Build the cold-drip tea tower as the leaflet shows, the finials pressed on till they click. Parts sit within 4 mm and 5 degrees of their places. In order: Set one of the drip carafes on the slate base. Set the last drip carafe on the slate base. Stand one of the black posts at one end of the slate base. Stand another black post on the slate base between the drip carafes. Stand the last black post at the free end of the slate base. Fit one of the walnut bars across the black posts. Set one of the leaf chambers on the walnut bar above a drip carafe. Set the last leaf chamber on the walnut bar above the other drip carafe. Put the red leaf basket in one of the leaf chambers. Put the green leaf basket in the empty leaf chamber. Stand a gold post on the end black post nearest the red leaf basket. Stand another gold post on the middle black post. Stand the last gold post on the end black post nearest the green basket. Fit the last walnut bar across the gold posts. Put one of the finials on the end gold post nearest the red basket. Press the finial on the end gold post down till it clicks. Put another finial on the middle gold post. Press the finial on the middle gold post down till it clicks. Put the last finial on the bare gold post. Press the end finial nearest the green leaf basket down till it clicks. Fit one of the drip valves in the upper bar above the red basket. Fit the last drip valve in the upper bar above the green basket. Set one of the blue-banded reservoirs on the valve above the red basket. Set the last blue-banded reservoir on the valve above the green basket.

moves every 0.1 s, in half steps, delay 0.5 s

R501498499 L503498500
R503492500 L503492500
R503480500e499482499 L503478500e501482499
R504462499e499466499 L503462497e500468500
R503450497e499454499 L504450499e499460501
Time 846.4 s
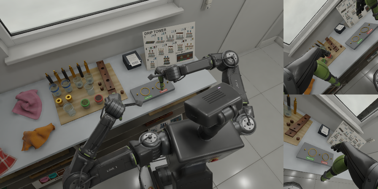C558 R531714406500600499477501597096t515488623i521606624m504606625r487607622l472604602e611667404 L475706355500600499523499403096t515512623i521394624m504394625r487393622l472396602e445680268

R501452499e497456500 L503450500e499460501
R501456499e497458500 L503454500e501458499
R503460500e497462500 L503460500e502458496
R504472499e497468503 L504472499e506458489
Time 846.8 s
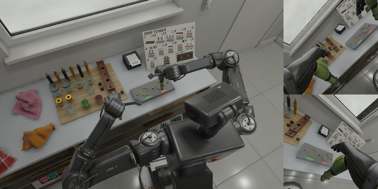C558 R531710406500600499477501597096t515488623i521606624m504606625r487607622l472604602e611663403 L475702355500600499523499403096t515512623i521394624m504394625r487393622l472396602e445677268

Re497482503 Le506474489
R503498497
L503498497
hold
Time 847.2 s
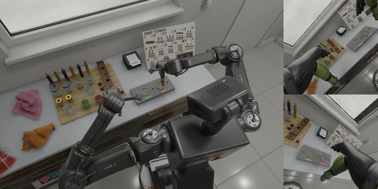C558 R531701406500600499477501597096t515488623i521606624m504606625r487607622l472604602e611656403 L475693355500600499523499403096t515512623i521394624m504394625r487393622l472396602e444671269

hold
B500501498
B500506490
B501515475
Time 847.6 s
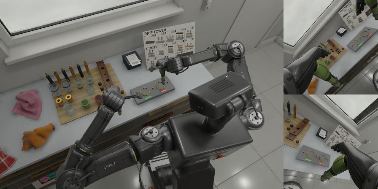C558 R531700406500600499477501597096t515488623i521606624m504606625r487607622l472604602e611652404 L475691355500600499523499403096t515512623i521394624m504394625r487393622l472396602e445665268

B501524459
B502531447
B503537437
B504541431
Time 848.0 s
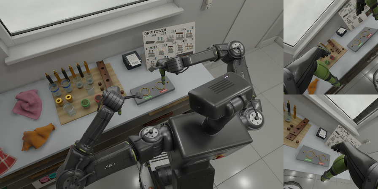C558 R531699406500600499477501597096t515488623i521606624m504606625r487607622l472604602e611652404 L475691355500600499523499403096t515512623i521394624m504394625r487393622l472396602e445665268

B504542428
R504498502 B504542429
B503539434
B502533444
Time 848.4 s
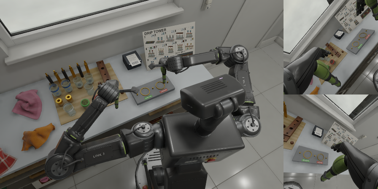C558 R534699409500600499493501600096t515488623i521606624m504606625r487607622l472604602e612652394 L471691367499600499507499400096t515512623i521394624m504394625r487393622l472396602e427665286

B502526455
B501518469
B500509485
hold
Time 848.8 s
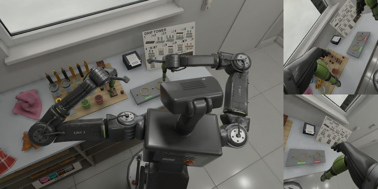C558 R537699412500600499511501599096t515488623i521606624m504606625r487607622l472604602e612652384 L468691383500600499489499401096t515512623i521394624m504394625r487393622l472396602e412665308

hold
L503496497
hold
hold
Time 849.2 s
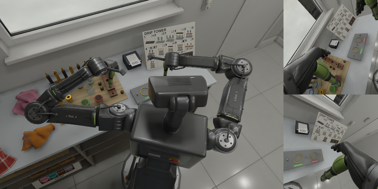C558 R540699414500600499523501597096t515488623i521606624m504606625r487607622l472604602e611652375 L467691394499600499477499403096t515512623i521394624m504394625r487393622l472396602e402665331

hold
hold
hold
hold
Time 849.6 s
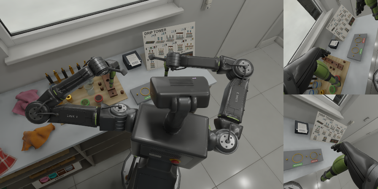C558 R541699413500600499523501597096t515488623i521606624m504606625r487607622l472604602e611652375 L468691393499600499477499403096t515512623i521394624m504394625r487393622l472396602e402665330

hold
R500498497 Li501500500r500513502l500503502
Li502500500m501500500r501546492l502524507
Lm502500500r502561468l506556494
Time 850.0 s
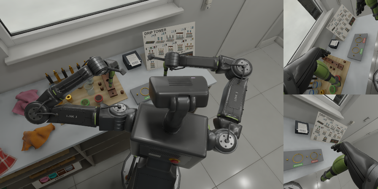C558 R540699414500600499523501597096t515488623i521606624m504606625r487607622l472604602e611652376 L468691394499600499477499403096t515512623i521394624m504394625r487393622l472396602e402665329

Li502500500r502551450l507561465
Lr501521456l504539454
Lr501505475l502511464
Ll500500488
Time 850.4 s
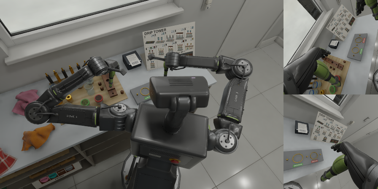C558 R540699414500600499523501597096t515488623i521606624m504606625r487607622l472604602e611652376 L468691394499600499477499403096t515512623i522395624m504394625r488410623l472402606e402665329

L501498499t500498501i500503501m500502500r501500495l501499494
R517498504500504500500 L494502503500496500500t500494502i500506502m500503501
R538498511500510500500 L485508511500492500500t500499500i500503501m500501500
R557498518500514500500 L472522523500486500500t500491502i500506501m500506500
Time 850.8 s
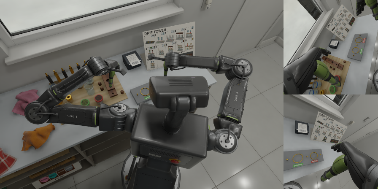C558 R540699414500600499523501597096t515488623i521606624m504606625r487607622l472604602e611652376 L468691394499600499477499403096t515512623i524395624m506394625r489460573l478462569e402665329

R568498521500516500500 L456534535500478500500t500477504i499512502m500513500r500500498l500500498
R581498523500520500500 L440546544501470501500t500499500i500499499m500502499r500500501l500500501
R591498522500524500500 L430554551501466501500t500506499i500495499m500497500r500500501l500500501
R601498518500524500500 L427558551501464501500l500500501
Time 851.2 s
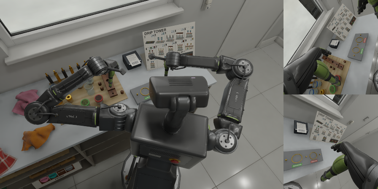C558 R542699415500600499525501597096t515488623i521606624m504606625r487607622l472604602e611652375 L466692394499600499479499402096t515509624i524398626m506396626r490460566l479461560e402665329

R607498516501526499500 L427560548501462501500
R616498510501528499500 L430560542503462500500
R619498505500528500500 L435560538503462500500
R623496498500530500500 L436560534500462500500
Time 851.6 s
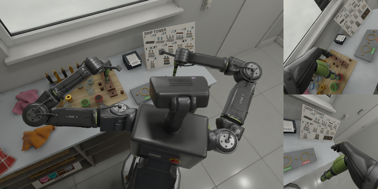C558 R558699420500600499538501592096t515488623i521606624m504606625r487607622l472604602e620653372 L456700403499600499496499400080t515498626i523404626m506403625r490460565l479461559e402662324

R623496492500530500500 L438560530500462500500
R622498485500530500500 L439560526501462501500
R623498480501530499500 L441560522501462501500
R617498474501528499500 L447558516501462501500
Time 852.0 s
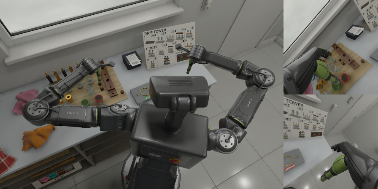C558 R582699423500600499556501583096t515488623i521606624m504606625r487607622l472604602e633655365 L440714413500600499523499403094t515507624i524399626m506398626r490460566l479461560e403661325

R610498469500528500500 L450556511501464501500
R603498465500526500500 L457548507501470501500
R596498460500524500500 L466538504500476500500
R588500460500524500500 L480524502500484500500
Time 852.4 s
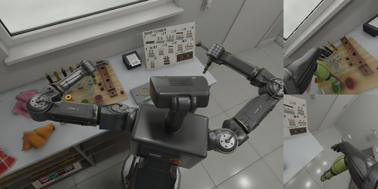C558 R608699421499600499573502568096t515488623i521606624m504606625r487607622l472604602e645657354 L427727420501600499549499413094t515508624i524399626m506398626r490460566l479461560e402663331

R578500461499522499500
R564498466499518499500
R552498468500514500500
R533498477500508500500
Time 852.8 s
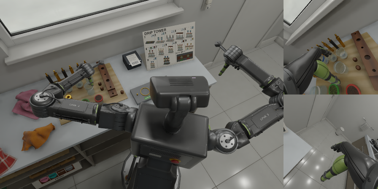C558 R631699415499600500585501553096t515488623i521606624m504606625r487607622l472604602e655660341 L417739423501600499569499427094t515508624i524399626m506398626r490460566l479461560e402666338

R513498491
hold
L499498499
hold
